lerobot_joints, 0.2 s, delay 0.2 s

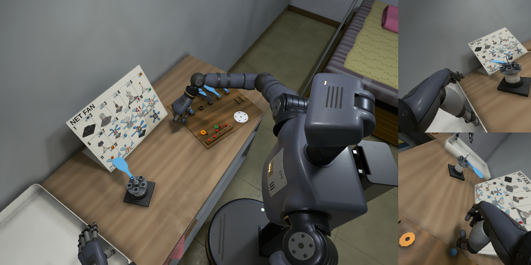R joints 7 63 -9 96 90 -62 -46, 481 -389 99, 3 2 -100, 65 76 4, 14, tips 18 27 107, 17 67 108, 6 44 74, -10 41 66, -21 40 59. L joints 48 41 -46 64 120 -47 -56, 668 213 151, 16 -54 -82, -67 55 -50, 96, tips 15 12 123, 21 -106 124, 4 -106 125, -13 -107 122, -28 -104 102. Torso joints 722. Base. Camera 358 361 1088, 2 -57 -82, -99 -11 5
{"right_j1.pos": 7.2, "right_j2.pos": 62.6, "right_j3.pos": -9.4, "right_j4.pos": 95.8, "right_j5.pos": 89.8, "right_j6.pos": -62.0, "right_j7.pos": -46.4, "right_grip.pos": 14, "right_thumb_x.pos": 17.6, "right_thumb_y.pos": 26.6, "right_thumb_z.pos": 107.0, "right_index_x.pos": 17.3, "right_index_y.pos": 67.3, "right_index_z.pos": 108.0, "right_middle_x.pos": 6.2, "right_middle_y.pos": 43.7, "right_middle_z.pos": 74.0, "right_ring_x.pos": -10.0, "right_ring_y.pos": 40.6, "right_ring_z.pos": 65.9, "right_little_x.pos": -21.1, "right_little_y.pos": 39.6, "right_little_z.pos": 59.1, "left_j1.pos": 47.9, "left_j2.pos": 41.0, "left_j3.pos": -45.9, "left_j4.pos": 63.8, "left_j5.pos": 120.3, "left_j6.pos": -46.5, "left_j7.pos": -55.8, "left_grip.pos": 100, "left_thumb_x.pos": 15.1, "left_thumb_y.pos": 12.0, "left_thumb_z.pos": 123.1, "left_index_x.pos": 21.1, "left_index_y.pos": -105.7, "left_index_z.pos": 124.2, "left_middle_x.pos": 4.0, "left_middle_y.pos": -106.2, "left_middle_z.pos": 125.3, "left_ring_x.pos": -12.5, "left_ring_y.pos": -106.9, "left_ring_z.pos": 121.5, "left_little_x.pos": -28.1, "left_little_y.pos": -104.4, "left_little_z.pos": 102.2, "t1.pos": 722.5, "forward.pos": 0.0, "left.pos": 0.0, "turn_left.pos": 0.0}

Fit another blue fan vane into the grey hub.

{"right_j1.pos": -13.6, "right_j2.pos": 68.2, "right_j3.pos": 7.7, "right_j4.pos": 89.8, "right_j5.pos": 102.2, "right_j6.pos": -60.8, "right_j7.pos": -61.3, "right_grip.pos": 15, "right_thumb_x.pos": 17.6, "right_thumb_y.pos": 26.8, "right_thumb_z.pos": 107.0, "right_index_x.pos": 17.3, "right_index_y.pos": 66.6, "right_index_z.pos": 107.9, "right_middle_x.pos": 6.2, "right_middle_y.pos": 43.9, "right_middle_z.pos": 73.4, "right_ring_x.pos": -10.0, "right_ring_y.pos": 40.4, "right_ring_z.pos": 65.7, "right_little_x.pos": -20.8, "right_little_y.pos": 39.6, "right_little_z.pos": 59.2, "left_j1.pos": 47.9, "left_j2.pos": 41.0, "left_j3.pos": -45.9, "left_j4.pos": 63.9, "left_j5.pos": 120.3, "left_j6.pos": -46.5, "left_j7.pos": -55.8, "left_grip.pos": 100, "left_thumb_x.pos": 15.1, "left_thumb_y.pos": 12.0, "left_thumb_z.pos": 123.1, "left_index_x.pos": 21.1, "left_index_y.pos": -105.7, "left_index_z.pos": 124.2, "left_middle_x.pos": 4.0, "left_middle_y.pos": -106.2, "left_middle_z.pos": 125.3, "left_ring_x.pos": -12.5, "left_ring_y.pos": -106.9, "left_ring_z.pos": 121.5, "left_little_x.pos": -28.1, "left_little_y.pos": -104.4, "left_little_z.pos": 102.2, "t1.pos": 722.5, "forward.pos": 0.0, "left.pos": 0.0, "turn_left.pos": 0.0}
